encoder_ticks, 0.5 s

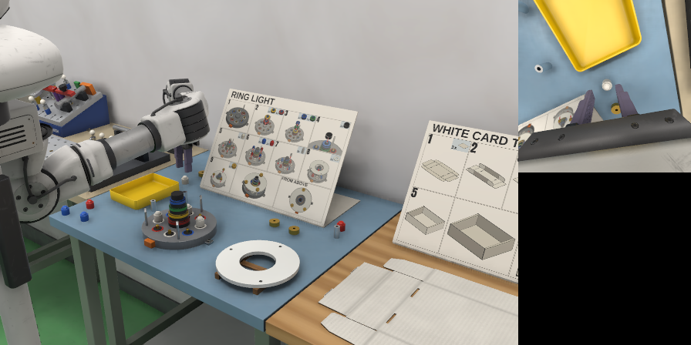R joints 16 99 -98 71 -78 86 -113, 827 204 59, -2 0 -100, 23 97 0, 39. Torso joints 593. Base. Camera -219 -927 668, 72 58 -38, 62 -78 -2
2234,3176,930,2861,1163,3022,764,39,593,0,0,2048

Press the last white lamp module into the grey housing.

2225,3162,920,2850,1150,3008,761,39,593,0,0,2048
